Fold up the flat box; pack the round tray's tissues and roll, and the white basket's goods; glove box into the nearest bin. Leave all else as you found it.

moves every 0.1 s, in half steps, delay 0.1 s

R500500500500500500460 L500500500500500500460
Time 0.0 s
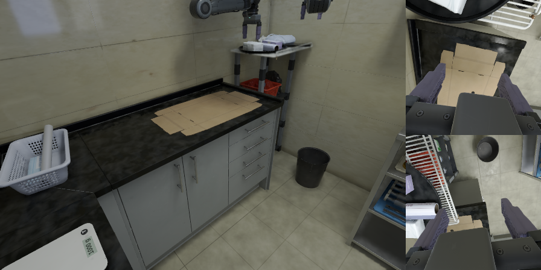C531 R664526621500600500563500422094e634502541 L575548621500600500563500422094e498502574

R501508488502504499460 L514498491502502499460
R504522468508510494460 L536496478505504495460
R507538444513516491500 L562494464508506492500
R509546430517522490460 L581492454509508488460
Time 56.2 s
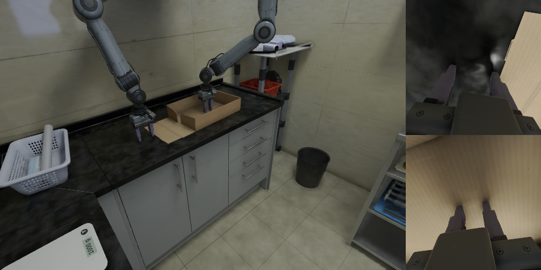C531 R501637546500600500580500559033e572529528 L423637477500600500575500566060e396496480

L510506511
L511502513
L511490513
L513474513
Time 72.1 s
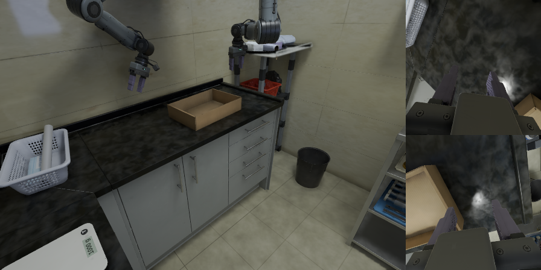C531 R548586589496600508586499551064e568527502 L409588513465588469543545578053e394494480

hold
B498500505
B492501519
B485503537
B480503547
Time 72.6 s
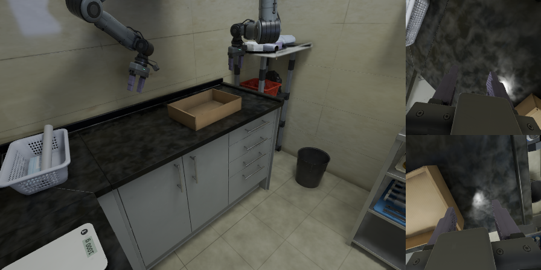C531 R547586590496600508585499552064e568527502 L409588511465588468542545579053e394494476

B481503545
B486502534
B494501515
hold
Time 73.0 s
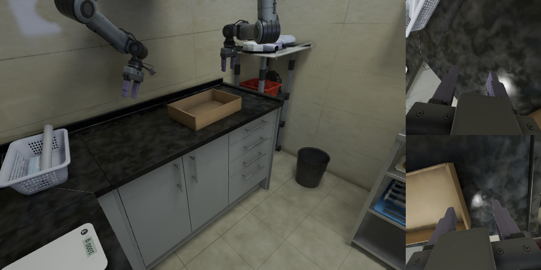C531 R534587586495600507577499564064e568527502 L409588489470588464531545584053e399494455

hold
hold
hold
hold
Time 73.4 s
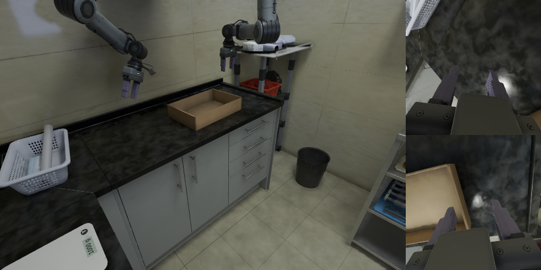C531 R534586586495600507577499564064e568527502 L409588489470588464530545584053e399494454

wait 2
Re505496487
hold
Re510496486
hold
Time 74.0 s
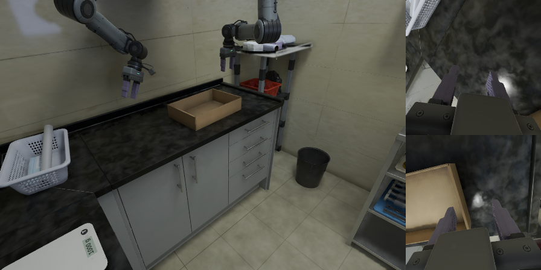C531 R534586586495600507577500564064e568527501 L409588489470588463530545584053e399494454

Re509496490
hold
hold
Re509500496
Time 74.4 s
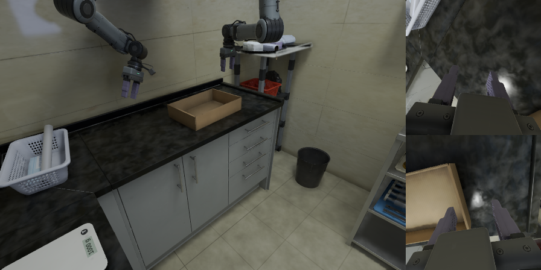C531 R534587586495600507577500564064e569526499 L409588489470588464530545584053e398494455

R503492511502500500500 L490496500501500504500
R513480530503502503500 L469488493501498513500
R523464557507504506500 L450480492499496520500e520486470
R530452573510504509500 L439476489500494525500e513476470
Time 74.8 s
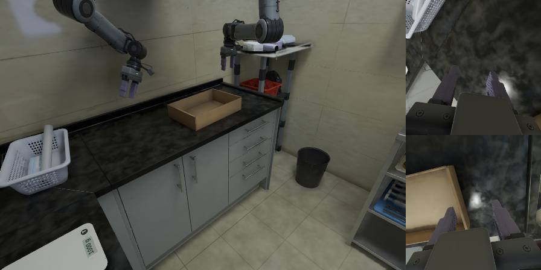C531 R536584589494599508577499564064e568526499 L406587488467587464528546584053e398493454

R537446579510504509500 L437476487500496527500e485468484
R537444587511504507500 L438476491500498525500e472466495
R540446590511504507500 L456482494500496516500e476474496
R545450585509506506500e465502576 L480492497500498508500e487488501
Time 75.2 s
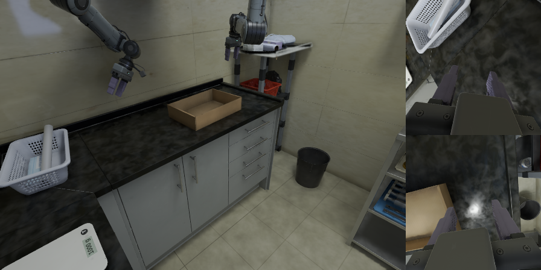C531 R543573606488598516579500561064e553528508 L392582486452579462516550585053e398487449

R550450584507506506500e478500581 Le495498503
R556454585507504506500e491498588 L502500500
R558458586505504503500e501494591
R562462583504504501500e511490591
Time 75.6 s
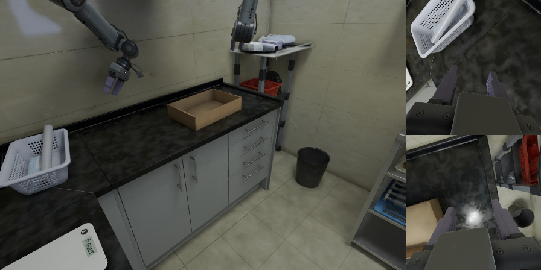C531 R554562626483596522581501558064e547527526 L390581485450578462513551585053e396485449

R567466580504506501500e519486591
R570470578502506500500
R574474576500504500500
R579478574498504500500
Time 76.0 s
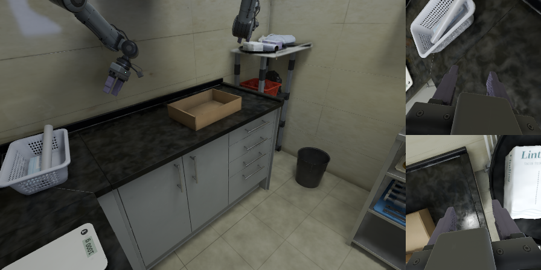C531 R568555643483595525583501555064e550524546 L390581485450578462514551585053e397485449

R579484573499506498500
R582488569499506498500
R585490566497504497500
R587492564497504495500
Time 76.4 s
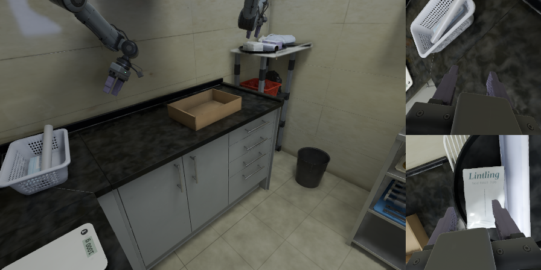C531 R584551658484596524585501553064e560517565 L390581485450578462514551585053e397485449

R579494558497504495500
R565496546497504495500
R545498534
R521500515
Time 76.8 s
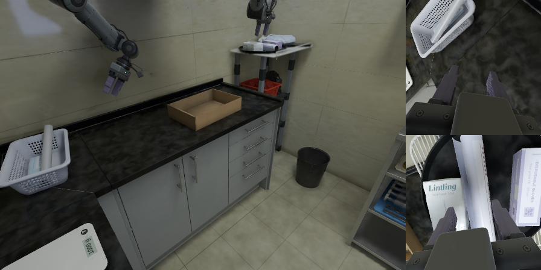C531 R603549672487597521587501550064e574506578 L390581485450578462514551585053e397485449

hold
hold
hold
hold
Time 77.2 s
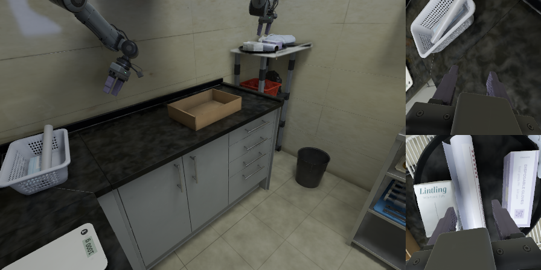C531 R606549674488597521587500550064e576504580 L390581485450578462514551585053e397485449

hold
hold
L500500502
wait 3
R498522500
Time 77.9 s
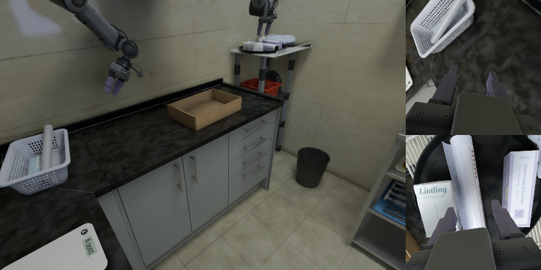C531 R606549674488597521587500550064e576504580 L390581485450578462514551585053e397486449

R497542497500502500500
R495548497
R498538500
R500522500
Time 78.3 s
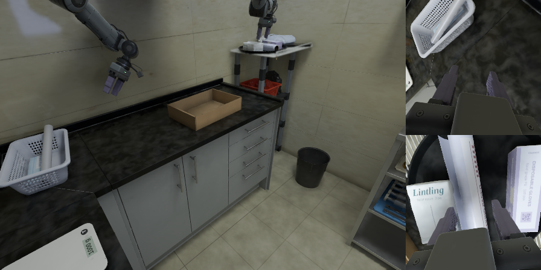C531 R605557674488597521587500549064e575505579 L390581485450578462514551585053e397486449

hold
hold
hold
hold
R500516502
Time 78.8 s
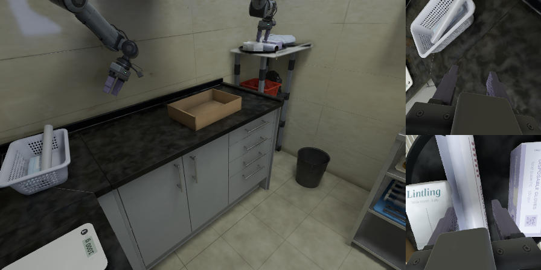C531 R605559674488597521587500549064e576505579 L390581485450578462514551585053e397486449

R500532502
R500542502
R500544500
R498542500
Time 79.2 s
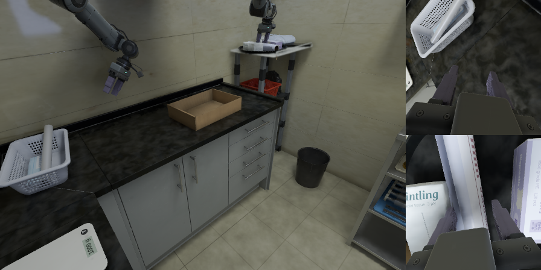C531 R605565674488597521587500549063e576504579 L390581486450578462514551585053e397486449

R497536497
R497526497
hold
R495510495498500500477
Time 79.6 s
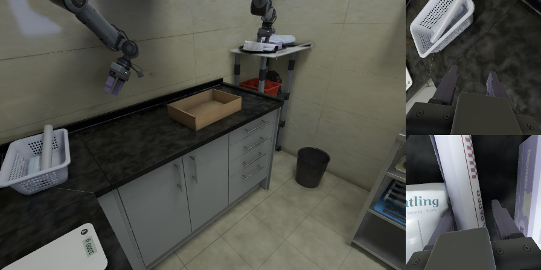C531 R605571675488597522587500549063e578503580 L390581486450578462514551585053e397486449

hold
hold
hold
hold
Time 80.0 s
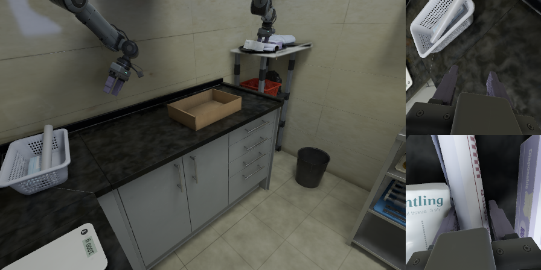C531 R605571675487597521587501549047e578503580 L390581486450578462514551585053e397486449

hold
hold
hold
hold
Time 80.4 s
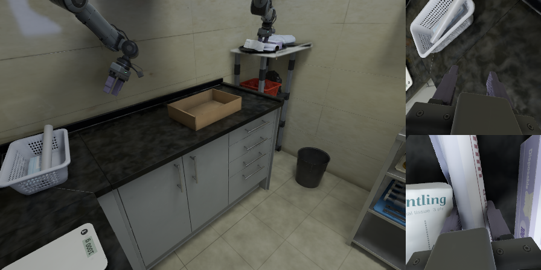C531 R605571675487597521587501549045e578503580 L390581486450578462514551585053e397486449

hold
hold
hold
hold
Re508504494
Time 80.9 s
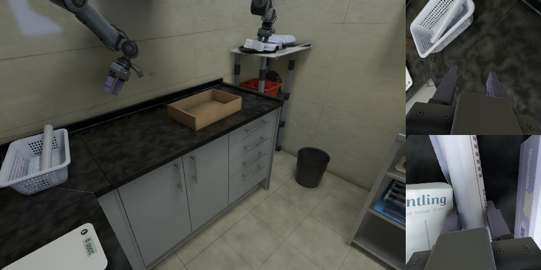C531 R605571675487597521587501549045e578503580 L390581486450578462514551585053e397486449

hold
Re516502494
R497492497
R497468495
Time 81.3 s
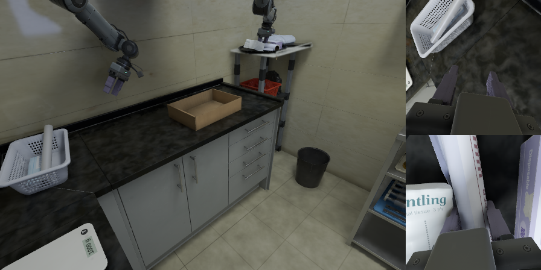C531 R605571674488597521587501549045e580503580 L390581486450578462514551585053e397486449

R494438499
R496414499 L500500500
R480410491502504500500
R452420476505512503500
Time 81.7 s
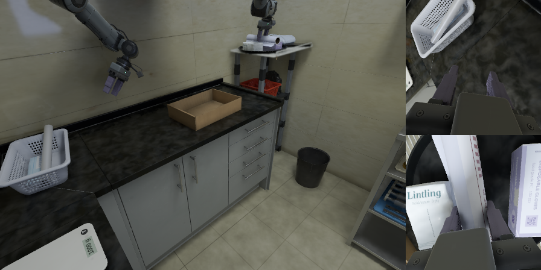C531 R604556674488597521587500548045e578505579 L390581485450578462514551585053e397486449

R425452459507518506500
R413482452506522508500
R405500450506522510500
R401504449506522510500
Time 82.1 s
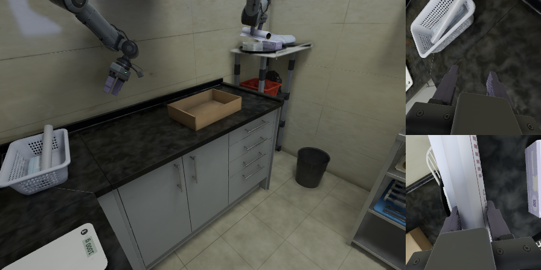C531 R588547665487595528593502536045e564514569 L390581485450578462513551585053e397486449

R403506448504524507500
R405508448504524507500
R407512449504522509500
R408514447504522509500
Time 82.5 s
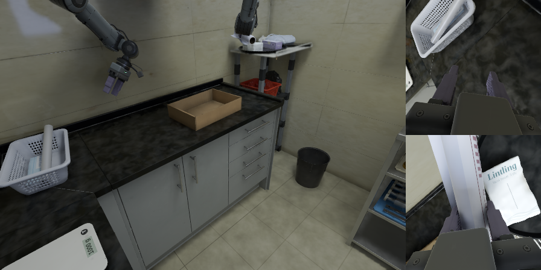C531 R566549654488593534598506518045e553522552 L390581485450578462513551585053e397486449

R408518445502522509500
R413524444502522507500
R419532445501522506500
R421540442501522506500
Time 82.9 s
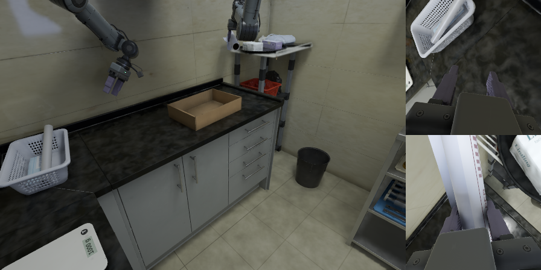C531 R546554641489592538599512501045e553527535 L390581485450578462513551585053e397486449

R425544437499522506500
R432548432497520505500
R437550429497520505500
R440548426497522503500
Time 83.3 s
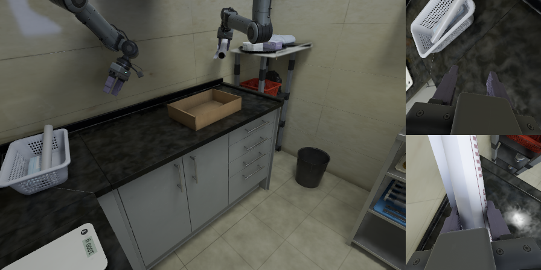C531 R530564627492592539597516484045e565529524 L390581485450578462514551585053e397486449

R443548420495522503500
R445550419493522502500
R445550419493522502500
R448548418492522500500e527490541
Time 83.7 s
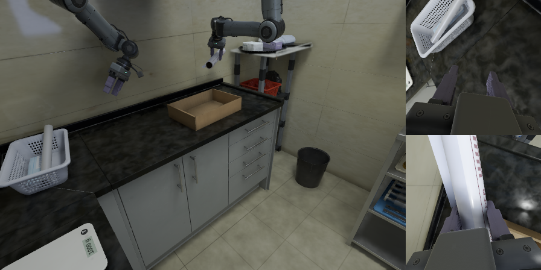C531 R518575609497593537593516466045e579528524 L390581485450578462514551585053e397486449

R448548416492522498500
R450550416492522498500
R449550414490522498500
R449546412488522497500
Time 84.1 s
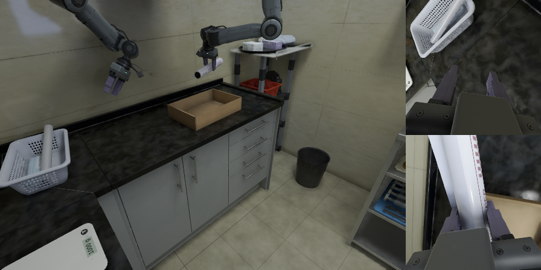C531 R507586591504595532585513449045e581526534 L390581486450578462514551585053e397486449

R451546414491522496500
R451548414491522496500
R453548415491522496500
R453544415489522495500
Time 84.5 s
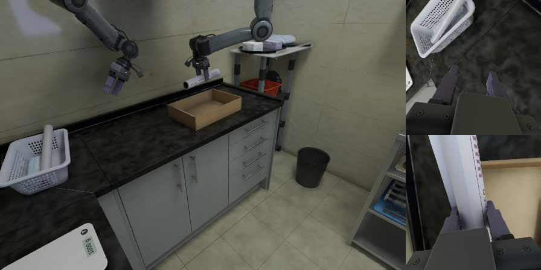C531 R496597572512596524575507435045e569527537 L390581485450578462513551585053e397486449

R458538426491518496500
R465532440495512497500
R480520462497508497500
R493506486
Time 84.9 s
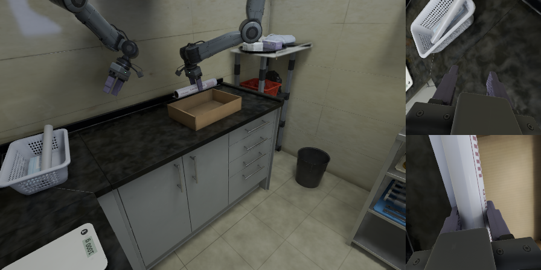C531 R487606557518597516567500426045e555528529 L390581485450578462513551585053e397486449

hold
hold
hold
Re507500504
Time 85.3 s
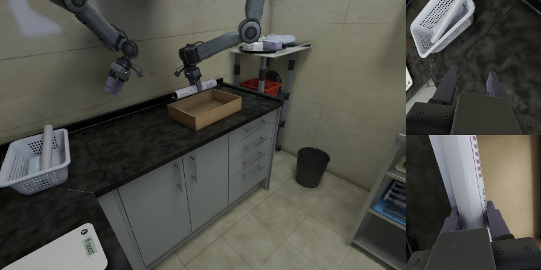C531 R487606556518597516566500425045e554528528 L390581485450578462514551585053e397486449

Re516500510
Re520502513
Re518502511
R500510500
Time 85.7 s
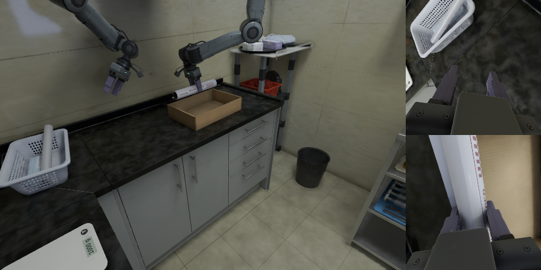C531 R487606556518597516566500425045e556528530 L390581486450578462514551585053e397486449

R501530502e501502488
R502550500e493502478
R501562502
R500566500
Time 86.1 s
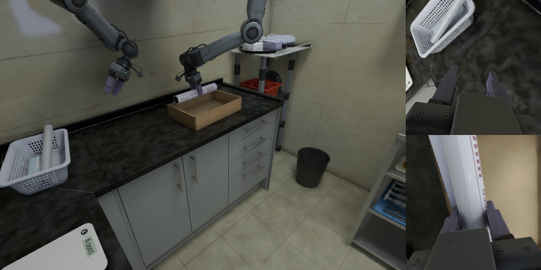C531 R488612556519597516566499425045e556529528 L390581485450578462514551585053e397486449

R500564500501498502500
R502558500
R500550500500500500500
R498540500
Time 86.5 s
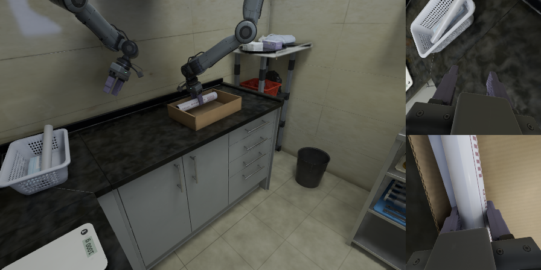C531 R488628556518597516567500425045e549528523 L390581485450578462514551585053e397486449

R498530500
R502520500500500500514
hold
hold
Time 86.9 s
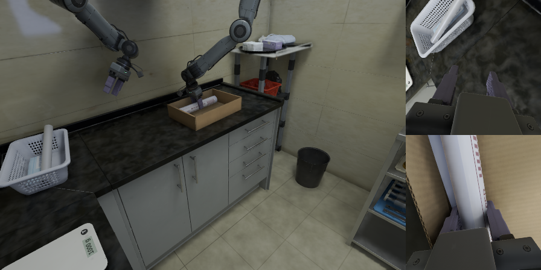C531 R487633557518597516566500425045e544527523 L390581486450578462514551585053e397486449

hold
hold
R500500500
hold
hold
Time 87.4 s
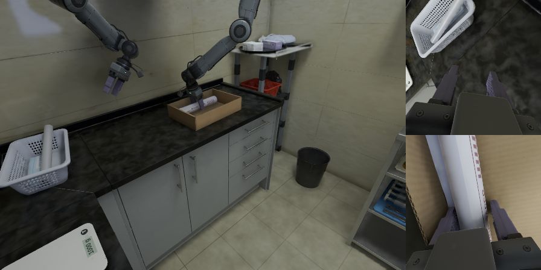C531 R488634556518597516566500425059e543527523 L390581485450578462514551585053e397486449

hold
R500470502
R500440502
R502418500e556510514
R503404505500498500500
